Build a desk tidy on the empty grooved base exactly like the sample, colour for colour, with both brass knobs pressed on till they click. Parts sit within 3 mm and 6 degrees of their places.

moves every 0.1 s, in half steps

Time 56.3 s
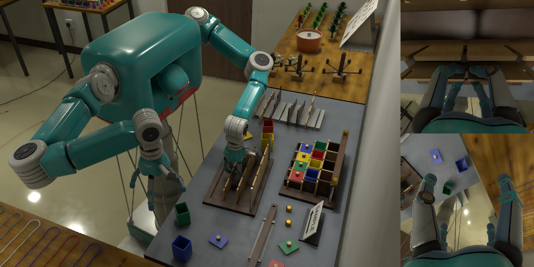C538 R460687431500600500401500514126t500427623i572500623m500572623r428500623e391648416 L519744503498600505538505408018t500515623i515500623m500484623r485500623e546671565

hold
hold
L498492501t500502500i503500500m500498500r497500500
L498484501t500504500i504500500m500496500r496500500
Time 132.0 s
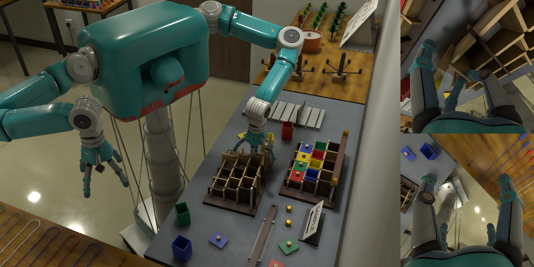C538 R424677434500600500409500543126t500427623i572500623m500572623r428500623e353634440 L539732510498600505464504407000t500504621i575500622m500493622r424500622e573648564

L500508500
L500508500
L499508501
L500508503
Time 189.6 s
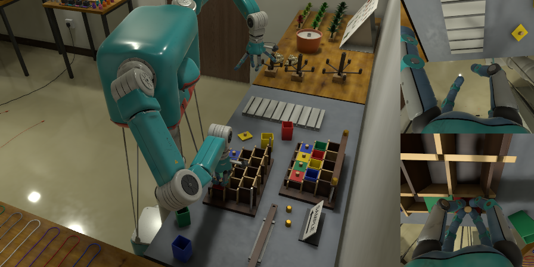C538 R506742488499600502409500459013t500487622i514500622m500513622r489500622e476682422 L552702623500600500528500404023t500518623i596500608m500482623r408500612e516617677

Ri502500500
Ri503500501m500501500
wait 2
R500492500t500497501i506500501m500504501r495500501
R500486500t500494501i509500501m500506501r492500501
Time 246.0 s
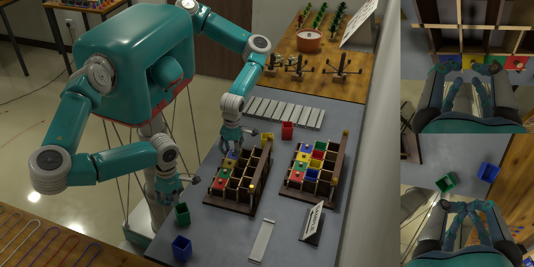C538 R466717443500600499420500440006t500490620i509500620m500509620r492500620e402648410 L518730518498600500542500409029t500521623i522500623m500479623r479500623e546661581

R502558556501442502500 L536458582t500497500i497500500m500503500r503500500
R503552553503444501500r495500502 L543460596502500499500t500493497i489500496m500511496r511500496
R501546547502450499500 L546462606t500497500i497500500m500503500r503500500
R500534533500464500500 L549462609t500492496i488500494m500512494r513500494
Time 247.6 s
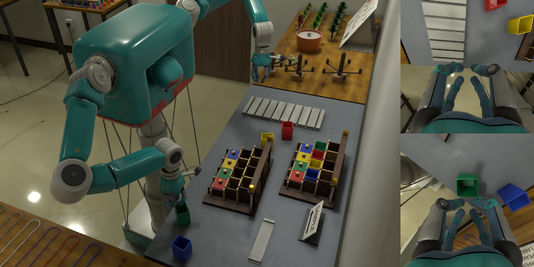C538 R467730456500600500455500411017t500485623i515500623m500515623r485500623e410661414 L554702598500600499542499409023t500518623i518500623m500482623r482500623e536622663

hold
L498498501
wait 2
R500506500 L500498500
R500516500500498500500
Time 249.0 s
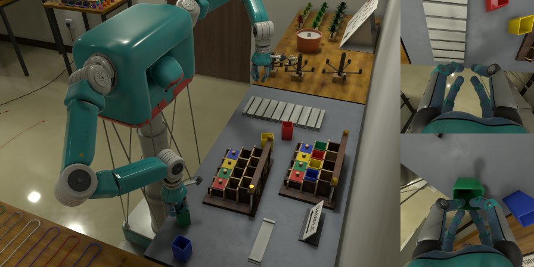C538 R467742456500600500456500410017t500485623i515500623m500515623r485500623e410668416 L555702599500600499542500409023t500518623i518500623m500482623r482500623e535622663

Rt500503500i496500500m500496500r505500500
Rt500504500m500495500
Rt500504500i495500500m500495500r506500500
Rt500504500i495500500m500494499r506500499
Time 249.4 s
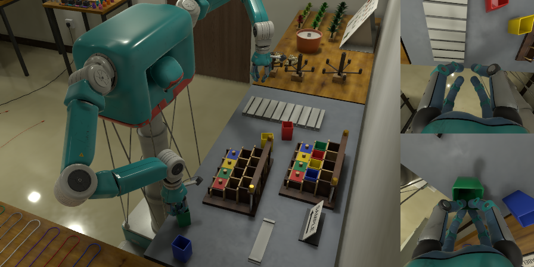C538 R467742456500600500456500410010t500488623i511500623m500511624r489500624e410668416 L555702599500600499542500409023t500518623i518500623m500482623r482500623e535622663

Rt500504500i495500500m500494499r506500499
Rt500499500i497500500m500499500r502500500
Rt500511493i483500489m500483489r518500489
Rt500522484i469500473m500468473r532500473
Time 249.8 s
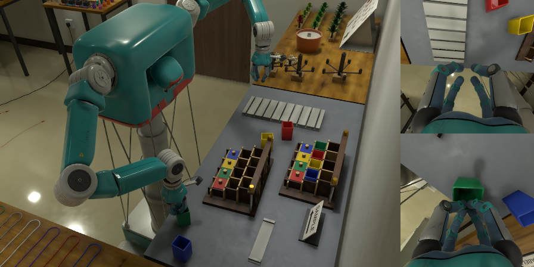C538 R467742456500600500456500410004t500491622i508500623m500508623r492500623e410667416 L555702599500600499542500409023t500518623i518500623m500482623r482500623e535622663

Rt500529476i462500460m500461460r539500459
R498498501t500526478m500463462r537500461
hold
Rt500525479i464500462
hold
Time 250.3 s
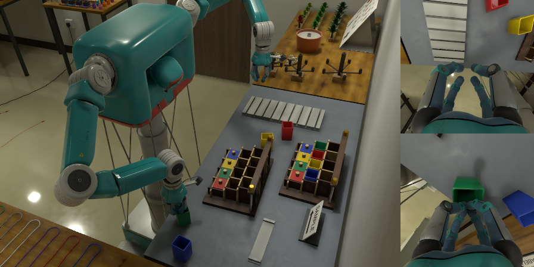C538 R467742456500600500456500410001t500493621i507500622m500508622r493500622e410668416 L555702599500600499542500409023t500518623i518500623m500482623r482500623e535622663

hold
R500492500
R500484500
R503472505
R508462512499502498500
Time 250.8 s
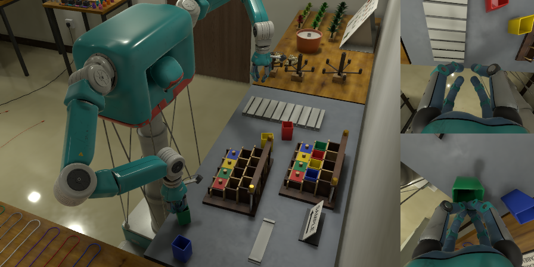C538 R468739456500600500456500410001t500493621i507500622m500508622r493500622e411666416 L555702599500600499542500409023t500518623i518500623m500482623r482500623e535622663

R522454526500508500500
R538450544502514499500
R554448565502518499500
R564448578502522499500
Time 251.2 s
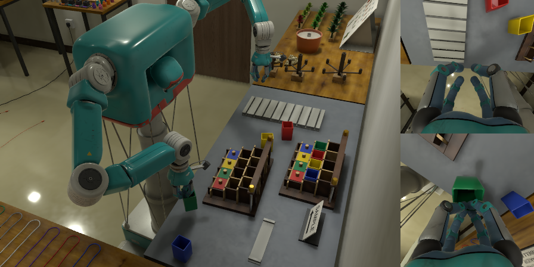C538 R475729465501600501448501415001t500493621i507500622m500508622r493500622e421669417 L555702598500600499542500409023t500518623i518500623m500482623r482500623e535622663

R570452583502524499500t500524480i463500461
R571456585502524499500
R571464585502524499500
R573472588503526498500e606500558
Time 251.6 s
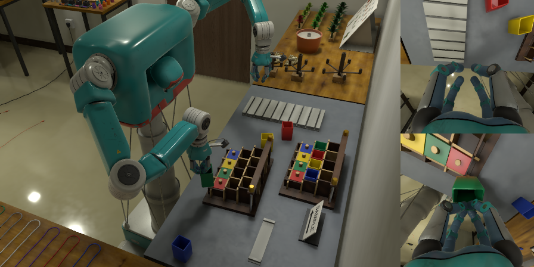C538 R491720483501600502433502425001t500493621i507500622m500508622r493500622e443675428 L555702599500600499542500409023t500518623i518500623m500482623r482500623e535622663

R574478590503526498500e603486560
R574482590502526496500
R576484592502526496500
R574484590503526498500
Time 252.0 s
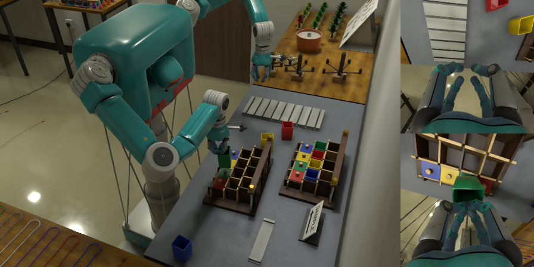C538 R505717501502600504421504438001t500493621i507500622m500508622r493500622e464674444 L555702598500600499542500409023t500518623i518500623m500482623r482500623e535622663

R572486587503524498500
R567492583502524496500
R553502568501520497500
R540510551501514497500
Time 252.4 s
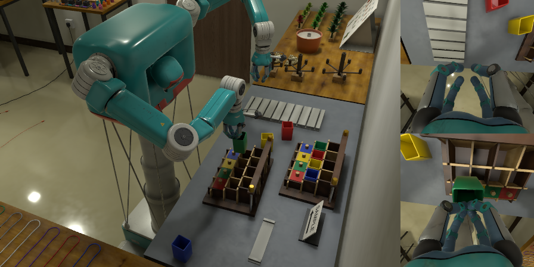C538 R522715521503600505411505455001t500493621i507500622m500508622r493500622e476672461 L555702599500600499542500409023t500518623i518500623m500482623r482500623e535622663

R523514528501508497500
R509512511
hold
R498500501
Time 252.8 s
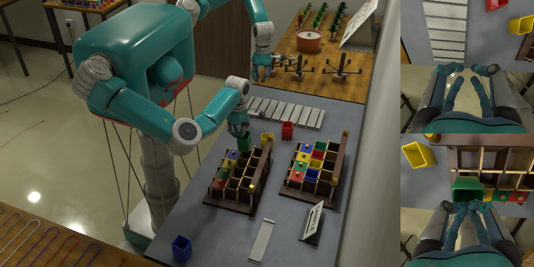C538 R525718525504600505409506459001t500493621i507500622m500508622r493500622e478672466 L555702598500600499542500409023t500518623i518500623m500482623r482500623e535622663

hold
hold
Rt500523481i463501460r537501461
R502500499501500502500
R503504498503498505500
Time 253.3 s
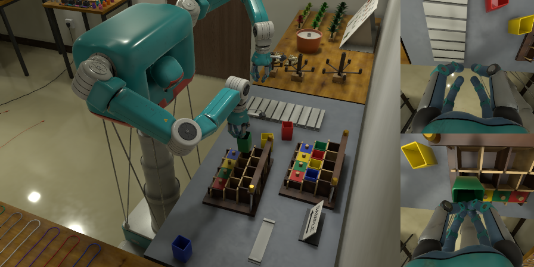C538 R525719525504600506409506458001t500493621i507500622m500508622r493500622e477672466 L555702599500600499542500409023t500518623i518500623m500482623r482500623e535622663

R505506497503496508500
R505506497502498506500
R503506498
R503508498
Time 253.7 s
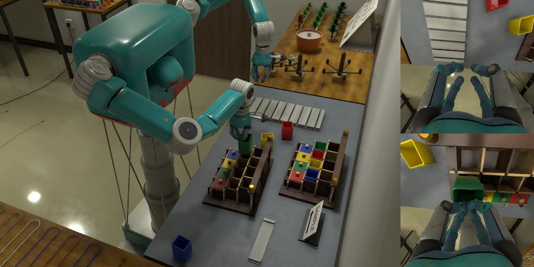C538 R526721524500600507410503457001t500493621i507500622m500508622r493500622e478672467 L555702599500600499542500409023t500518623i518500623m500482623r482500623e535622663

R503508498
R504508500
R503508501
R502508499
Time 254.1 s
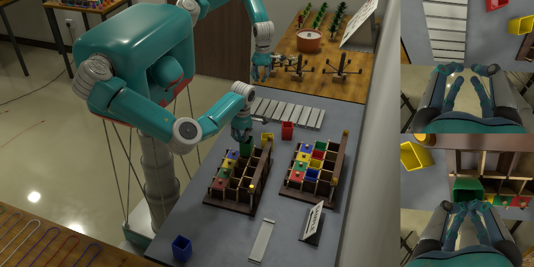C538 R527723524500600507410503457001t500493621i507500622m500508622r493500622e478673467 L555702599500600499542500409023t500518623i518500623m500482623r482500623e535622663

R499506498
R499506498500498500500t500523482i463501460r537501462
R498504497i463501459r537501461
R495502496i463501459r537501461
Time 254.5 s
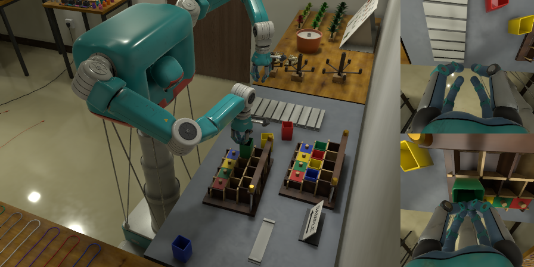C538 R528725523500600507410503456001t500493621i507500622m500508622r493500622e477673467 L555702599500600499542500409023t500518623i518500623m500482623r482500623e535622663

R496502498498500501500i463501459r537501461
R498504501497500502500i463501459r537501461
R500504504495500503500i463501459r537501461
R502504506495502503500i463501459r537501461
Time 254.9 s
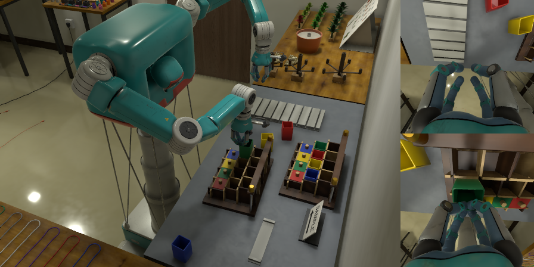C538 R527726523498600505410500456001t500493621i507500622m500508622r493500622e478673469 L555702599500600499542500409023t500518623i518500623m500482623r482500623e535622663

R502506506495500503500i463501459r537501461
R502506506493500504500i463501459r537501461
R500504504i463501459r537501461
R499500503i463501459r537502461
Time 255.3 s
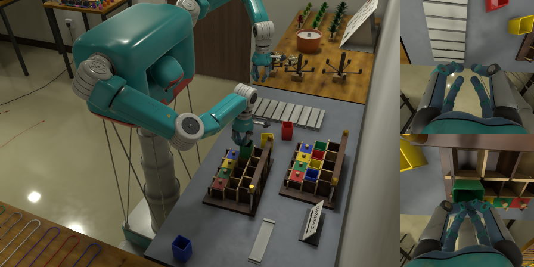C538 R528728524495600501410496457001t500493621i507500622m500508622r493500622e479672472 L555702599500600499542500409023t500518623i518500623m500482623r482500623e535622663

Ri463501459r537502461
Ri463501459r537502461
Ri463502459r537502461
R498500501i463502458r537502461
R498506501i463502458r537502461
R498514501i463502458r537502461
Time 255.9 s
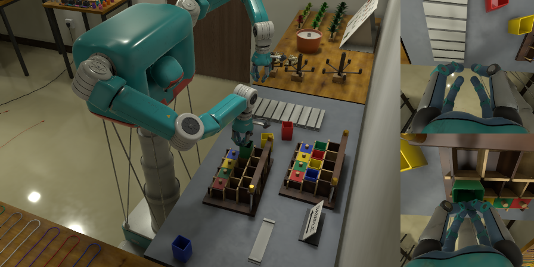C538 R528729524495600501410497457001t500493621i507500622m500508622r493500622e479673472 L555702598500600499542500409023t500518623i518500623m500482623r482500623e535622663

R500520500i463502459r537502461
R500526500i463502459r537502461
R498528501i463502459r537502461
R498526501i463502458r537502461e492516510
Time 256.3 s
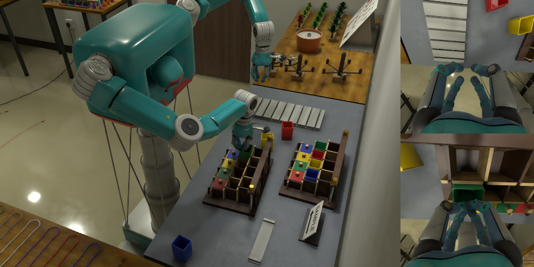C538 R528735524495600502410497457001t500493621i507500622m500508622r493500622e478674474 L555702599500600499542500409023t500518623i518500623m500482623r482500623e535622663

R500520500t500522483i463502458r537502461
R498512501i463502458r537502461
R498506501t500520486i466502466m501466469r533502468
Rt500509495i483501488m500483489r517501489
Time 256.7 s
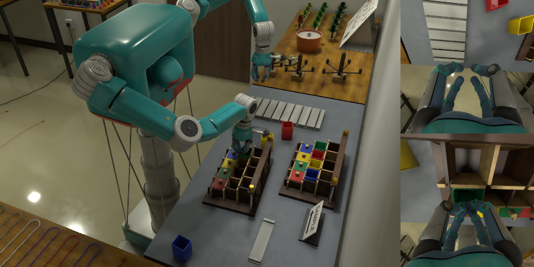C538 R528739524495600502410497457001t500493621i507500622m500508622r493500622e477676475 L555702599500600499542500409023t500518623i518500623m500482623r482500623e535622663

Rt500499500i501500500m500501500r499500500
Rt500498500i502500500m500502500r498500500
Rt500498500i503500500m500503500r497500500
Rt500498499
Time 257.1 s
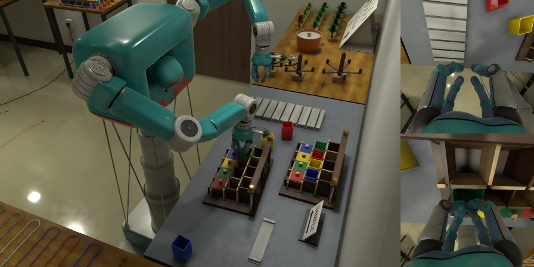C538 R528739524496600502410497457008t500490622i510500623m500511623r490500623e477676475 L555702599500600499542500409023t500518623i518500623m500482623r482500623e535622663

Rm500502499
Ri502500499
Ri501500500m500501500
Ri501500500
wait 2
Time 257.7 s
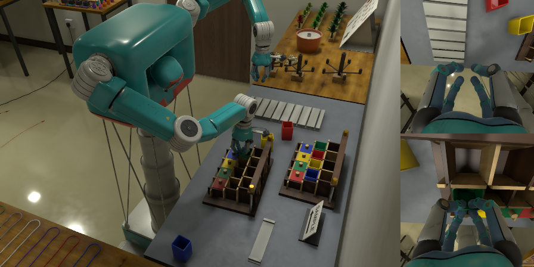C538 R528739524496600502410497457011t500488621i512500622m500512622r489500623e477676475 L555702599500600499542500409023t500518623i518500623m500482623r482500623e535622663

R500492500 L505506492500498500500t500497499i497500499m500504499r504500499
R500486500 L513516482500496500500t500489495i485500493m500515493r515500493
R500474500 L523530466500492500500t500495498i493500497m500507497r507500497
R498464497 L534542452500488500500t500488494i483500491m500517491r517500491
